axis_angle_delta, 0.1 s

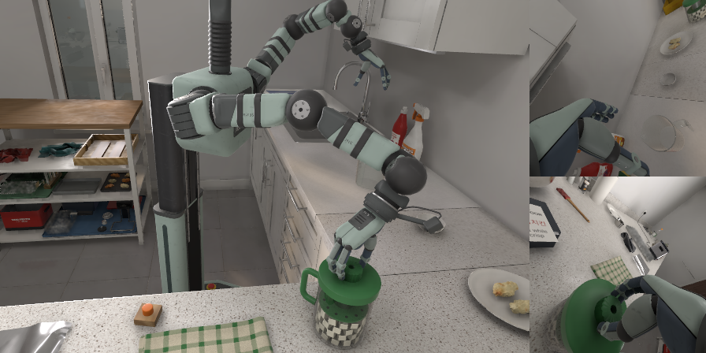R 517 -418 165, 0 0 -100, -73 -68 0, 40, tips 11 11 104, 21 64 105, 5 63 105, -8 36 47. L 486 291 376, 0 0 -100, -100 0 0, 81, tips 13 10 103, 18 -89 104, 3 -89 105, -11 -90 102. Base. Camera 489 -951 604, -25 86 -45, 95 31 6

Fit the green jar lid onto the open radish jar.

right position: -0.2 0.0 0.2; rotation: 0.00 0.01 1.00 12.5; gripper: 5.3; thumb: 0.1 -0.7 0.0; index: -0.1 0.9 0.0; middle: 0.0 0.9 0.0; ring: 0.0 -0.1 0.4
left position: 0.0 0.0 0.0
base: 0.0 0.0 0.0
